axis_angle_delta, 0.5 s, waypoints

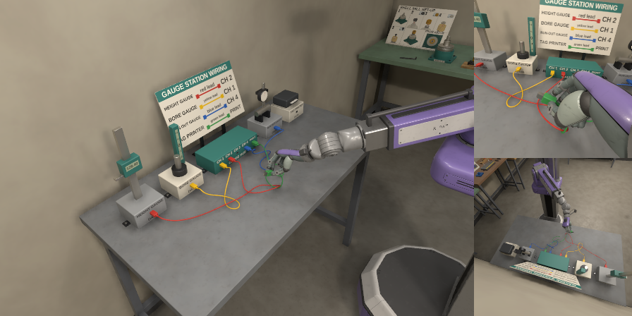R 580 457 958, 24 52 -82, 96 -25 12, 4, tips 17 52 115, 22 76 123, 2 68 125, -8 25 75, -19 28 73. Base. Camera 30 1230 1720, 56 -59 -58, -76 -65 -6

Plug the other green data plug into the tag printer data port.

position: 3.6 -13.6 2.7; rotation: 0.43 0.61 -0.67 34.0; gripper: 0.0; thumb: 0.0 2.4 -1.9; index: -0.1 -1.8 -0.3; middle: 0.1 -1.4 -0.5; ring: 0.0 0.0 0.2; little: 0.3 0.1 -0.1
base: 0.0 0.0 0.0
